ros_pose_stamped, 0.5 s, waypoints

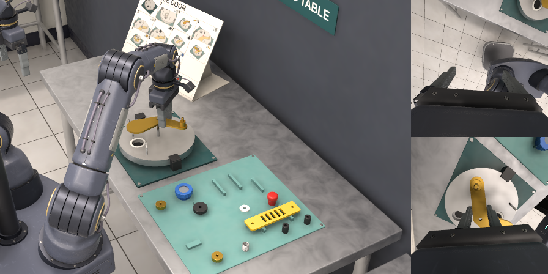R 529 25 110, 0 0 -100, -92 -40 0, 33. L 219 312 309, 0 0 -100, 0 -100 0, 110. Base. Camera -436 -1137 1172, 56 57 -60, 72 -70 1
right_pose: {position: {x: 0.5288, y: 0.0252, z: 0.1095}, orientation: {x: 0.838, y: -0.546, z: 0.000, w: 0.000}}
right_gripper: {position: 0.0334}
left_pose: {position: {x: 0.2185, y: 0.3125, z: 0.3088}, orientation: {x: 1.000, y: 0.000, z: -0.001, w: 0.000}}
left_gripper: {position: 0.1100}
base: {forward: 0.0000, left: 0.0000, turn_left: 0.000}

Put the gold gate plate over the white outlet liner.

right_pose: {position: {x: 0.5283, y: 0.0259, z: 0.1017}, orientation: {x: 0.838, y: -0.546, z: -0.002, w: 0.000}}
right_gripper: {position: 0.0231}
left_pose: {position: {x: 0.2186, y: 0.3123, z: 0.3088}, orientation: {x: 1.000, y: 0.000, z: -0.001, w: 0.000}}
base: {forward: 0.0001, left: 0.0001, turn_left: 0.000}
